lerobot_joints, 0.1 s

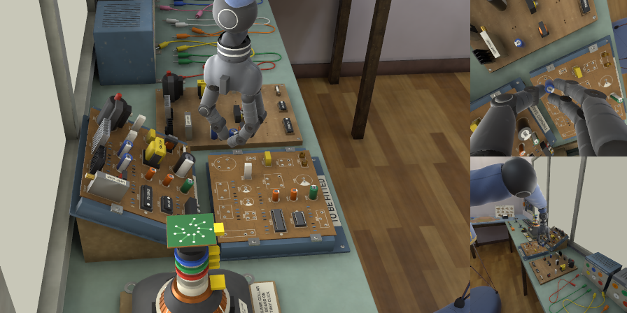R joints 106 18 -111 98 -73 12 2, 765 8 870, 0 0 -100, -98 22 -1, 6, tips 0 -16 177, 15 17 179, -15 9 177. Torso joints 604. Base. Camera 623 947 1591, 11 -76 -64, -99 -16 3
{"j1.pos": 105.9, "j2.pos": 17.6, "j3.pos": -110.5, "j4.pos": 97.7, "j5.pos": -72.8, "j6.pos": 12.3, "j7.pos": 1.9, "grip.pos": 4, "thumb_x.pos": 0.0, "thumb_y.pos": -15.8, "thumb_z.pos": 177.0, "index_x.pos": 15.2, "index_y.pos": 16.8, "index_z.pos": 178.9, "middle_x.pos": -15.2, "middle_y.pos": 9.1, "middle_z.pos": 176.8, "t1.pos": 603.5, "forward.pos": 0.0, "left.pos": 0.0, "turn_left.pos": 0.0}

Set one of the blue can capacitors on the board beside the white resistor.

{"j1.pos": 104.5, "j2.pos": 14.4, "j3.pos": -107.1, "j4.pos": 97.8, "j5.pos": -75.1, "j6.pos": 11.6, "j7.pos": 24.4, "grip.pos": 0, "thumb_x.pos": 0.0, "thumb_y.pos": -11.6, "thumb_z.pos": 175.1, "index_x.pos": 15.2, "index_y.pos": 11.8, "index_z.pos": 177.1, "middle_x.pos": -15.2, "middle_y.pos": 9.0, "middle_z.pos": 176.6, "t1.pos": 602.8, "forward.pos": 0.0, "left.pos": 0.1, "turn_left.pos": 0.0}
